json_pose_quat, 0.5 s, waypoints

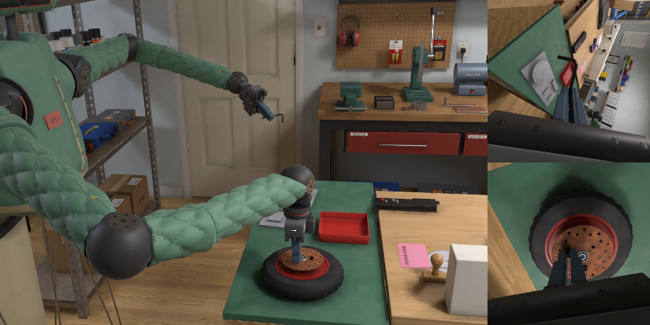R 808 -172 85, 0 0 -100, 11 99 0, 8. L 716 531 252, 63 -60 -48, 28 -40 87, 4. Base. Camera 798 -1341 809, -9 93 -37, 100 9 -4
{"right": {"position": [0.808, -0.172, 0.085], "rotation": [0.001, 0.056, 0.998, -0.001], "gripper": 0.008}, "left": {"position": [0.716, 0.531, 0.252], "rotation": [0.458, 0.806, 0.302, 0.222], "gripper": 0.004}, "base": [0.000, 0.000, 0.000]}

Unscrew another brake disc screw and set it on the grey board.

{"right": {"position": [0.808, -0.172, 0.087], "rotation": [0.000, -0.338, 0.941, -0.002], "gripper": 0.000}, "left": {"position": [0.717, 0.531, 0.252], "rotation": [0.459, 0.806, 0.301, 0.223], "gripper": 0.000}, "base": [0.000, 0.000, 0.001]}
